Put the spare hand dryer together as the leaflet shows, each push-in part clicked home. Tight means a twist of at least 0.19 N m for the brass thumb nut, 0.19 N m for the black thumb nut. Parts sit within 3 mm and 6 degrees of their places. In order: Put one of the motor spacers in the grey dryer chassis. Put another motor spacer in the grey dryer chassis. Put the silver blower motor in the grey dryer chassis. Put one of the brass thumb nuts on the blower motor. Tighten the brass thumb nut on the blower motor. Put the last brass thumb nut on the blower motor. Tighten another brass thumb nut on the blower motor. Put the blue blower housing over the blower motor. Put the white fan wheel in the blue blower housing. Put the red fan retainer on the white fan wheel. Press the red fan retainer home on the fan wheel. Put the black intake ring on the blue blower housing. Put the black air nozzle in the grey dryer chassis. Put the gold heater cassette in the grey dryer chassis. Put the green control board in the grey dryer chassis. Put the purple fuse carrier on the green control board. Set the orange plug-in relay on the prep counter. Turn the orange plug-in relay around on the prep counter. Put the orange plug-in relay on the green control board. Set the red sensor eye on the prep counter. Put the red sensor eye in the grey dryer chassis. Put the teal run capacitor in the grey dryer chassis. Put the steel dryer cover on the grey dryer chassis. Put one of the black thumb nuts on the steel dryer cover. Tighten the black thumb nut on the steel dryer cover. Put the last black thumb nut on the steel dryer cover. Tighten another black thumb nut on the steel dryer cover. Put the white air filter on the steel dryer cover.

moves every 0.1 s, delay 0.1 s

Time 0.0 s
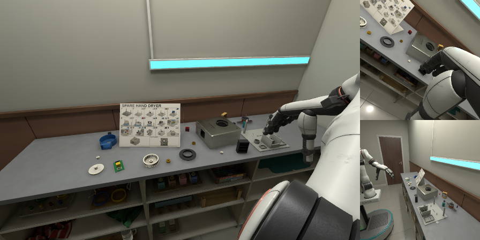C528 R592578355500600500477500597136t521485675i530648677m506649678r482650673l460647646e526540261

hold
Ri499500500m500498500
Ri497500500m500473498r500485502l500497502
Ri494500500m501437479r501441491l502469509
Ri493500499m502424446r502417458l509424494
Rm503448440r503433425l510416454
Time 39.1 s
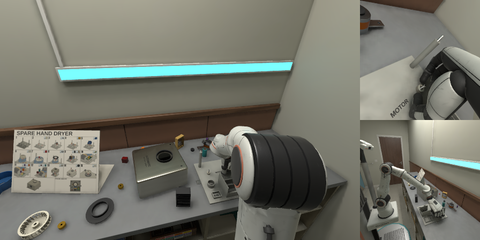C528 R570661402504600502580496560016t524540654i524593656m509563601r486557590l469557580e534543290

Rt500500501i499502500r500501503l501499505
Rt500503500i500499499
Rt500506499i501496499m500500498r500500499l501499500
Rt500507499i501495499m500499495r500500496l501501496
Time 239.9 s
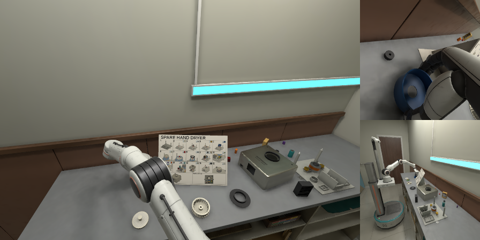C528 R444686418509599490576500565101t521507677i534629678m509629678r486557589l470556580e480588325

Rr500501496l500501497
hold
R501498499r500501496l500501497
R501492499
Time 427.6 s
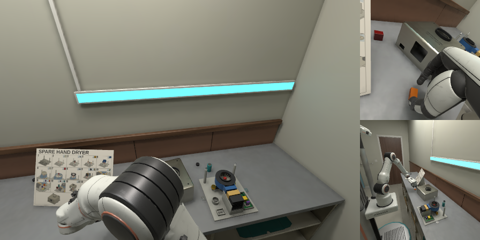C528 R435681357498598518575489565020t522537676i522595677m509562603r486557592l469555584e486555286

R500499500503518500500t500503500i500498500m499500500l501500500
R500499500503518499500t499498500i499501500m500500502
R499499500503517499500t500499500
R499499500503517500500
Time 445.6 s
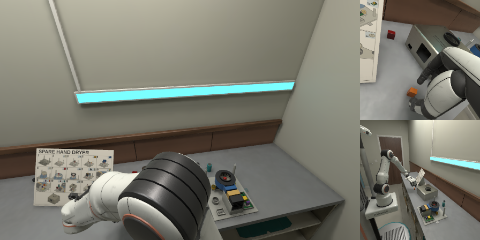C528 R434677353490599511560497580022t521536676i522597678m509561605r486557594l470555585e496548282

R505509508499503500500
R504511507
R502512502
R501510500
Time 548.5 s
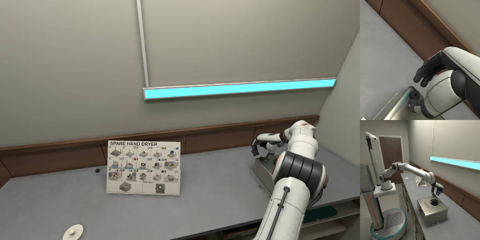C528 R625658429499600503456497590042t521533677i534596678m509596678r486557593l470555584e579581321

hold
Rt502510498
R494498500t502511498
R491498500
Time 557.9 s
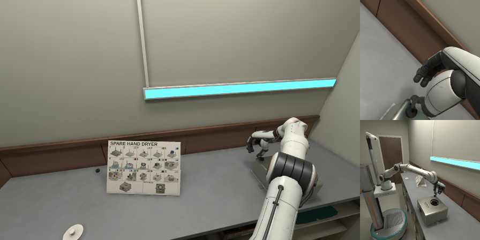C528 R621658436499600502456497590032t521542676i534596678m509596678r486557593l470555584e578585325

R509500498t497491501
R509500497t497490501
R509499495t497489502
R508499493t499487502
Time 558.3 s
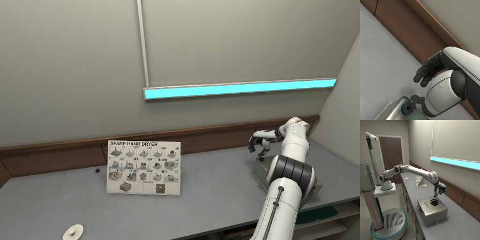C528 R624658437499600503456497590033t518542675i534596678m509596678r486557593l470555584e580589326

R506499492t502488502
R505500492t504489502
R503500491500500500500t505490502
R501500490t506494501
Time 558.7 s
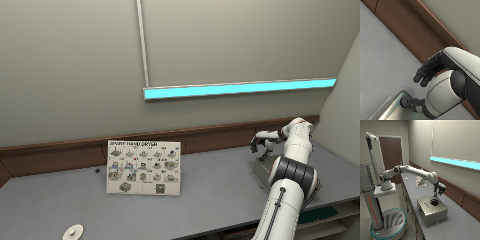C528 R627658434499600503456497590042t516533677i534596678m509596678r486557593l470555584e581588325

R499499491t507498500
R498499491t506502500
R497498492t504505499
R496499493t503506499
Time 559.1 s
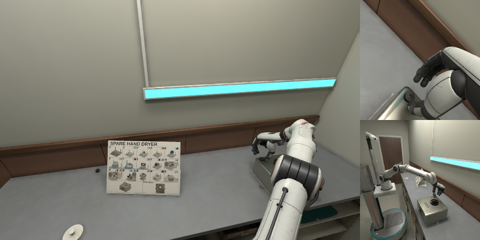C528 R627658431499600503456497590046t522528678i534596678m509596678r486557593l470555584e580584323

R494499494t503507499
R493498494t502507499
R495498497t502508499
R497498499t501508499
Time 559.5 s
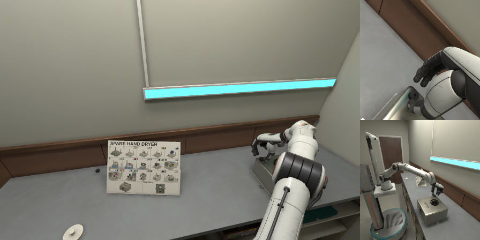C528 R625658429499600503456497590043t522532677i534596678m509596678r486557593l470555584e579581321

Rt501509499
Rt501509499
Rt501510499
R498499500t500505499i500498500m500498500
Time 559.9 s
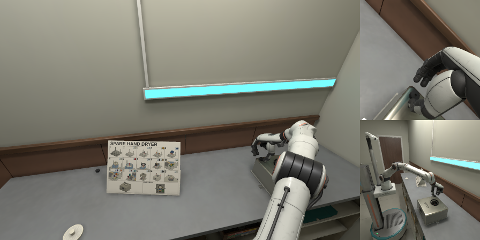C528 R625658429499600503456497590041t522533677i534596678m509596678r486557593l470555584e579580321

R499499497t500503499i500496500m500495500
R501500494t500502499
R503500492t501507499i499499500m500499500
R503499492t502523495i498492498m500493497r500500497l500501497
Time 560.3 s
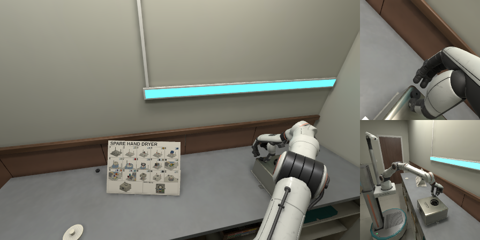C528 R625658427499600503456497590035t521535676i534592678m509592678r486557593l470555584e579580320

R502499494t504540487i497483495m499484493r500500496l501500496
Rt505547480i497477492m499478490r500500496l501501496
Rt504538483i498483493m499484492r500500496l501501496
Rt503532487i498484495m500485494r500500496
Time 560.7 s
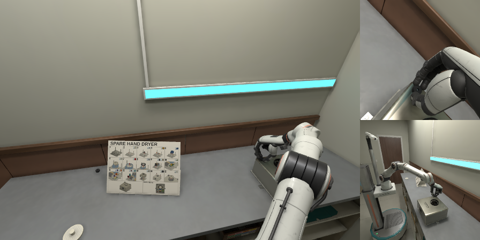C528 R627659425499600503456497590015t523549674i532586676m508586675r486557590l470556581e579579319

Rt502525490i499488496m500489496r500501496l500501497
R497499502t501518494i499492498m500492498r500501496l500501497
R497499502t500512497i499495499m500496499r500501496l500501497
Rt499505499i499499500m500499500r500501496l500501497
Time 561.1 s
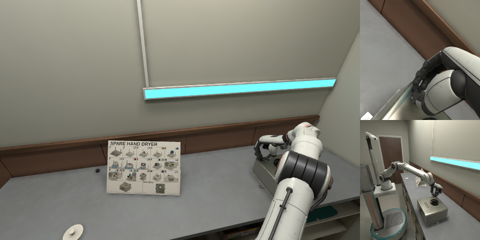C528 R627658425499600503456497590015t523549675i533585676m509585676r486558584l470557576e579579319

R497499501t499499500i500503501m500503501r499501496l500501497
Rt499499500l500501497
Rt499499500i501503500m500503501r499502500l500501500
Rt499498501i501503501m500503501r500498513l501497512
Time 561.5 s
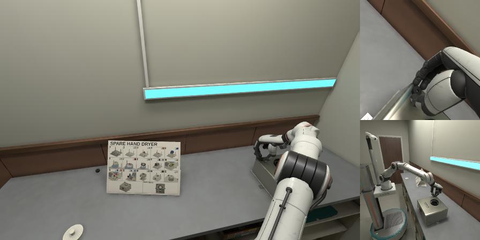C528 R626658426499600503456497590022t522544676i533588677m509587677r486559580l469559572e579579320

Rt500498501i501499501m500499501r500498514
Ri500497501m500496501
Ri500494500
Rt500501500i500493500m500495500
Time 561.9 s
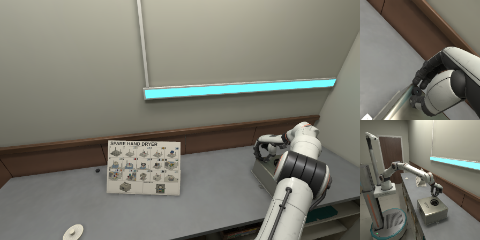C528 R626659426499600503456497590025t521541677i534588678m509587678r486557593l470556584e579579320

Ri500493500m500494500
Ri500493500m500494500
Rm500500499
Rt502518495i498492496m500492495r500500498l500500499
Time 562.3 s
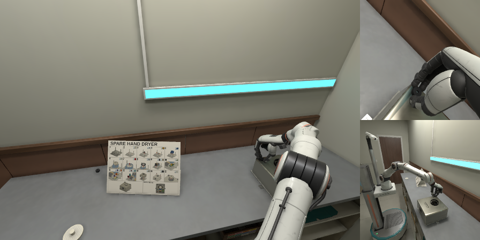C528 R626658426499600503456497590019t521541677i534580679m509582679r486557594l470556584e579579320

Rt503534488i496485493m499485492r500500496l501500496
Rt504536487i496484493m499483492r500500496
Rt503531489i497485494m499485493r500500496l501501496
Rt504530490r500501496l501501496
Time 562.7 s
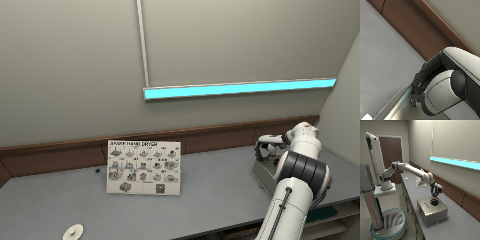C528 R626659426499600503456497590015t521545676i534579678m509582678r486557589l470556581e579579320

Rr500501496
Rr500501496l500501497
Rr500501496l500501497
R499498499500501500500t504532488i496484493m499483492r500501496l500501497
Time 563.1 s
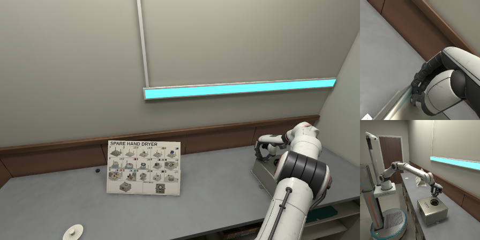C528 R626659426499600503456497590014t521545676i535579678m509582678r486558585l470557577e579579320

R499498499500506500500t504530490i496485494m499485493r500501497l500501497
R499498499500511500500r499502497
R499498498501515500500
R499498498501517499500t504533488m499484492r499502499
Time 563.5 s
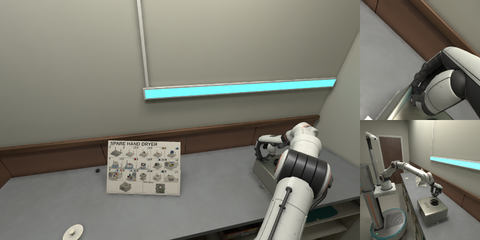C528 R626659426499600503464497593015t521544676i534579678m509582678r486559581l469559573e577576318

R499498498500517499500t505536486i495482492m499482491
R498498499500516499500t505540484i495480491m498480490
R498498498500514499500t505542482i495478490m498479489r500501499
R499498498500512500500
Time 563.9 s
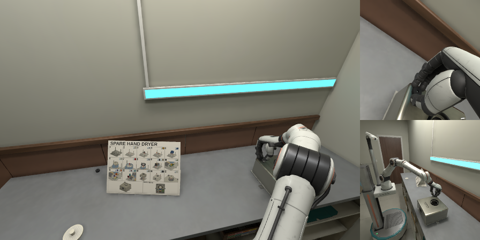C528 R626659426499600503489497599014t521545676i533579678m509582678r485561580l469559573e572568314

Rt505541483
R499498498500502499500
hold
R498498498
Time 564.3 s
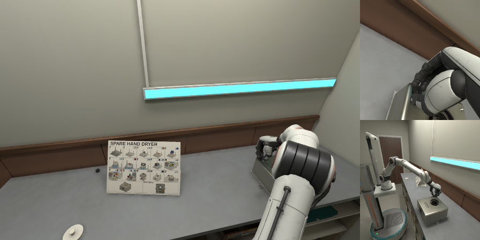C528 R626659426500600503500497600014t521545676i534579678m509582678r486561579l469559573e570566313

R498498498500500500500
R498498498500505500500
R498498498500511500500
R498498498500515500500
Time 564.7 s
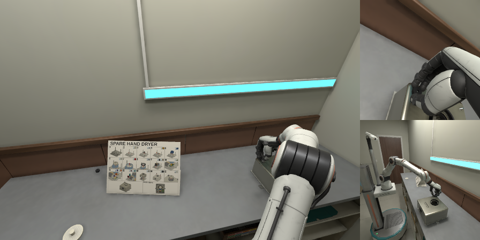C528 R626659426500600503504497600014t521545676i534579678m509582678r486561579l469559573e569565313

R498498498500517500500
R498498498500517499500
R498498498500517499500
R498498498500515499500
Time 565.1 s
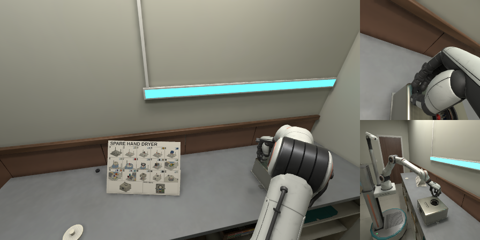C528 R626659426501600504531496595014t521546676i534579678m509582678r486561579l469559573e563560311

R497497498500511499500
R497497498499506500500
hold
hold
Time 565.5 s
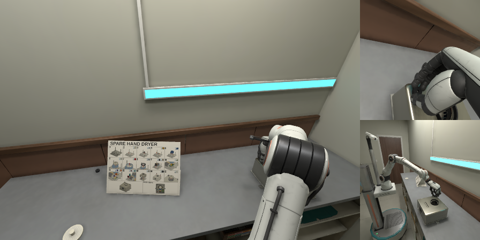C528 R626659426501600504544496590014t521546676i534579678m509583678r486561579l469559573e561560311

R498498498500506500500
R497498498500512500500
R497498498499514500500
R497498498499515500500
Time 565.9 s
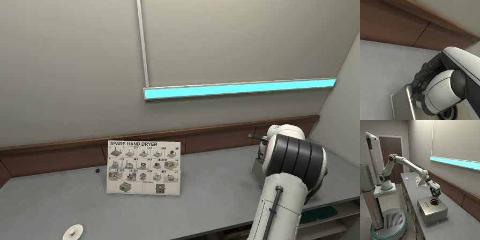C528 R626659426501600504552496586014t521546676i534579678m509583678r486561579l469559573e560559311

R497498498499517499500
R497498498500517499500
R497498499500515499500
R497497499499513500500
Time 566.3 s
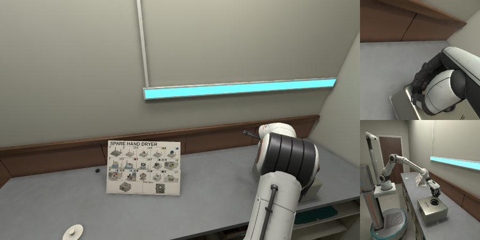C528 R626659426502600503571496571014t520546676i534580678m509584678r486561579l469559573e557559312

R497497498499508500500t507540483m498476488
hold
hold
hold
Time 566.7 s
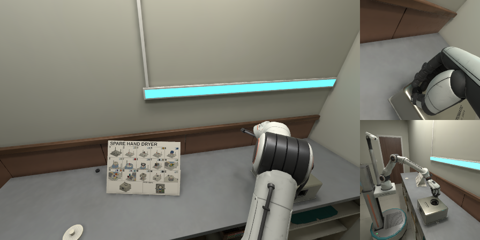C528 R626659426503600503579496561012t522547676i534579678m507583678r486561579l469559573e556559314

R498498499500506500500
R498498499500511500500
R498497498499512500500
R498498498499511500500
